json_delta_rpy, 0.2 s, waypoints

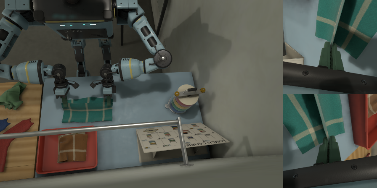R 469 -138 58, 64 -3 -77, 77 -5 64, 2. L 482 113 58, 63 -3 -77, -77 4 -64, 2. Base. Camera 831 164 1106, -35 14 -93, 12 99 10

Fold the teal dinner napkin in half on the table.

{"right": {"position": {"x": -16.4, "y": 0.2, "z": -14.3}, "rotation": {"roll": -0.2, "pitch": -2.2, "yaw": -0.5}, "grip": 0.00}, "left": {"position": {"x": -16.0, "y": 0.7, "z": -13.0}, "rotation": {"roll": -0.2, "pitch": -2.4, "yaw": 0.1}, "grip": 0.05}}
